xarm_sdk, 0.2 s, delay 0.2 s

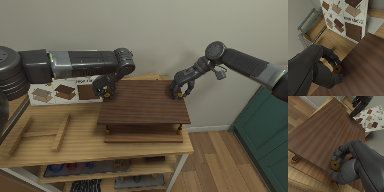R 537 -165 693, -1 1 -100, -1 100 1, 24, tips 15 27 124, 24 65 125, 6 67 125, -10 40 66, -21 39 60. L 535 168 694, 0 1 -100, -28 -96 -1, 24, tips 15 -28 124, 24 -66 125, 6 -66 125, -10 -40 66, -21 -39 59. Base. Head 0 44. Camera 78 -1 1128, 72 0 -69, 0 -100 0
right.set_servo_cartesian([537.2, -165.0, 692.5, 179.6, -0.3, -179.3])
right.set_gripper_position(211)
right.move_thumb(14.7, 27.1, 124.0)
right.move_index(24.0, 65.0, 125.0)
right.move_middle(6.3, 66.8, 124.9)
right.move_ring(-9.9, 40.3, 66.3)
right.move_little(-21.0, 38.7, 59.8)
left.set_servo_cartesian([535.4, 167.6, 693.6, -179.6, -0.1, -16.2])
left.set_gripper_position(208)
left.move_thumb(15.0, -27.7, 124.2)
left.move_index(24.1, -66.4, 125.2)
left.move_middle(6.5, -66.0, 125.4)
left.move_ring(-9.9, -40.3, 65.9)
left.move_little(-21.4, -38.8, 59.2)
base.move(0.0, 0.0, 0.0)
head.move(0.1, 43.6)

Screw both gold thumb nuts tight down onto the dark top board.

right.set_servo_cartesian([536.7, -164.6, 692.7, 180.0, -0.2, -197.5])
right.set_gripper_position(37)
right.move_thumb(16.9, 45.4, 118.8)
right.move_index(22.6, 55.5, 122.4)
right.move_middle(5.8, 58.1, 122.0)
right.move_ring(-9.9, 40.3, 63.8)
right.move_little(-21.0, 38.7, 57.8)
left.set_servo_cartesian([535.6, 167.9, 693.4, -179.9, -0.1, -40.1])
left.set_gripper_position(0)
left.move_thumb(17.1, -49.9, 116.9)
left.move_index(22.6, -55.4, 122.2)
left.move_middle(5.4, -54.9, 121.2)
left.move_ring(-9.9, -40.3, 63.9)
left.move_little(-20.9, -38.8, 57.2)
base.move(0.1, -0.1, 0.0)
